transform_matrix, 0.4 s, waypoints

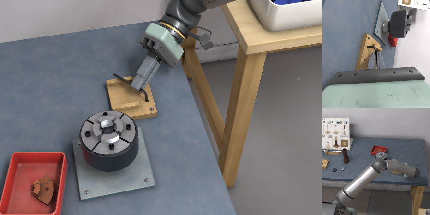R 517 -403 42, 68 54 -50, 43 26 87, 4. Camera 638 256 768, -16 -62 -77, -97 24 1
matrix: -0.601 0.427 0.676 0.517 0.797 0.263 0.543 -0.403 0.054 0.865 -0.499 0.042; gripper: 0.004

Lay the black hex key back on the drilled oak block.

matrix: -0.697 0.273 0.663 0.520 0.683 0.534 0.498 -0.404 -0.219 0.800 -0.559 0.076; gripper: 0.000
